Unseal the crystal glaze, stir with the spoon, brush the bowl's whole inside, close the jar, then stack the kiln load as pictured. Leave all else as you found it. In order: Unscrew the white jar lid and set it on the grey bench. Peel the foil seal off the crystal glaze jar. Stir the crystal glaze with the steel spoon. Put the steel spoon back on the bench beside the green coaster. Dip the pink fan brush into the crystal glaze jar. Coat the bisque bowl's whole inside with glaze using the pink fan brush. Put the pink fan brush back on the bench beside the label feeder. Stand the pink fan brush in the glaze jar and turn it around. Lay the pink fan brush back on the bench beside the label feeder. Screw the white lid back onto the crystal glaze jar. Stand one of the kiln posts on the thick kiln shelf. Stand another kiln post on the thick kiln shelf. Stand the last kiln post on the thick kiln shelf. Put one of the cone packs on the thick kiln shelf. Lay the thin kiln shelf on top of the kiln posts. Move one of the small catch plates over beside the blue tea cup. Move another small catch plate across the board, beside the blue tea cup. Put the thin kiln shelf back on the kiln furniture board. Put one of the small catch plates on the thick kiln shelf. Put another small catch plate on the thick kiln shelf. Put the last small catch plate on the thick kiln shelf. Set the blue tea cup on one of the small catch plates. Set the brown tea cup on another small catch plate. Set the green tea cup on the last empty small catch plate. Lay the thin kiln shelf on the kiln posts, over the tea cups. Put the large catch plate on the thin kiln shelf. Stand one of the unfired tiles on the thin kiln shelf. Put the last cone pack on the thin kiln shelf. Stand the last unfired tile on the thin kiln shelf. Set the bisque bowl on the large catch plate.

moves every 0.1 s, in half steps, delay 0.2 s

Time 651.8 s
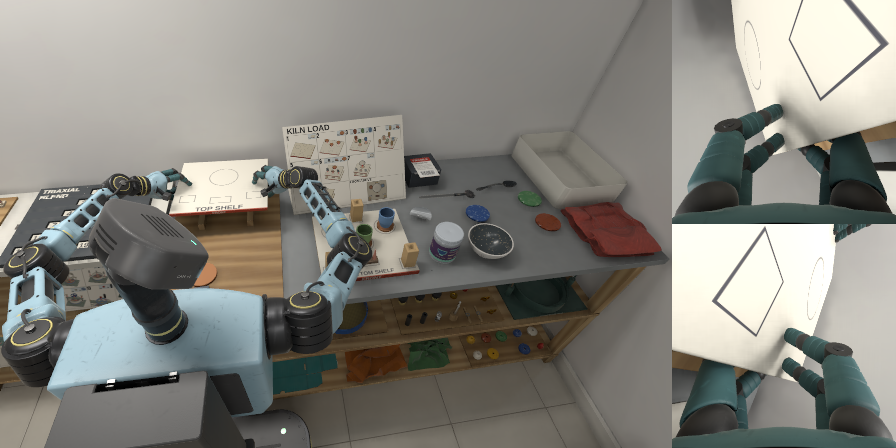C546 R439699493428546552460411523008t519483629i519507630m481504628r481482631e515685397 L376699489556546569467588467007t518515630i519492630m481494630r481516632e327673375

R514482400e571496456 L512480400
R516486396500500497500e568494454 L513486396i500527483r500463476
R516488396e564488453 L514486394
R516490401 L514490400
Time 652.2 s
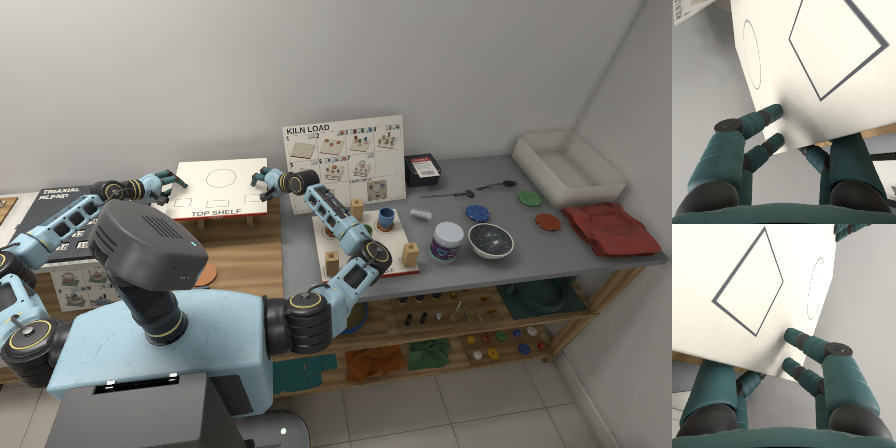C546 R441695480428545553460411522008t519483629i519507630m481504628r481482631e528684389 L378695475556545570467589469007t518515630i519492630m481494630r481516632e316668363

R513490423 L511490421
R508494446m500480489r500538475 L510492444e484490473
R506494463e508490494 L523492459499506501500e495452493
R505494470 L519494466e506404503
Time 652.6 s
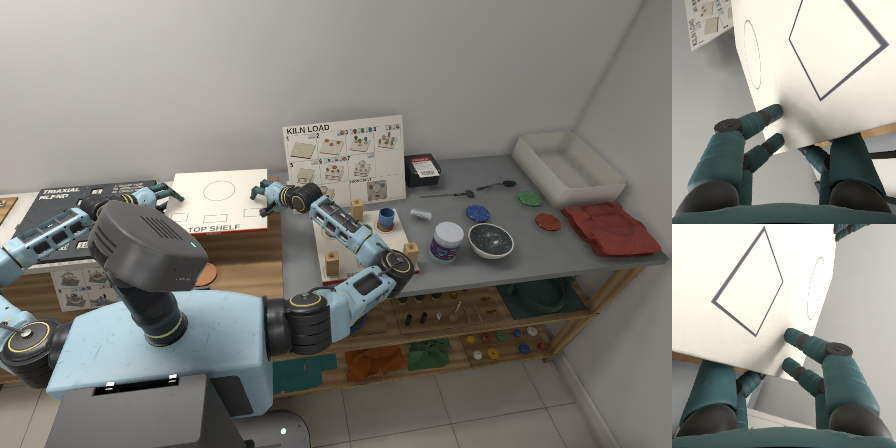C546 R443694464428545553461411522008t519483629i519507630m481504628r481482631e537682381 L380693459556545570467589469007t518515630i519492630m481494630r481516632e310666354

R502494467 L508492467499500501500e511376497
R499492465t500518492i500471480m500475483r500536480 L500490467t500479489i500529480m500528481r500465479e515392495
R497492468 L495492469e517422496
R497494479 L496494480e511458499
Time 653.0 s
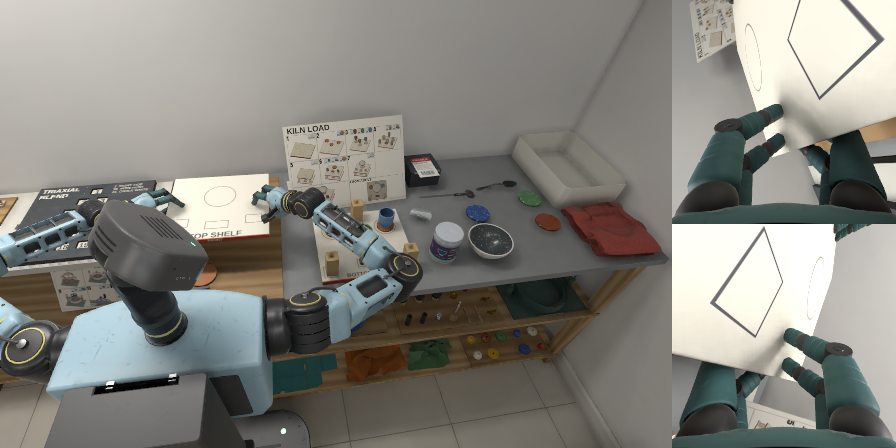C546 R445694459428545553460411522008t519483629i519507630m481504629r481482631e540681378 L382693454557545569467589469007t518516630i519493630m481495629r481517632e310649352

Le509482505
hold
hold
R503494494
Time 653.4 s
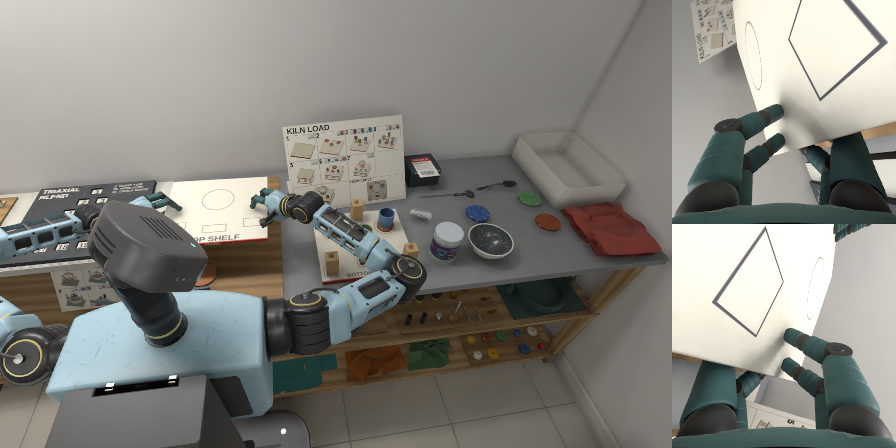C546 R444693456428545553460411522008t519483629i519507630m481503628r481482632e541680377 L381693451557545569467589469007t518516630i519493629m481495629r481517632e311644351

hold
L498494493499498504500
R503494494 L500492492
R504494493
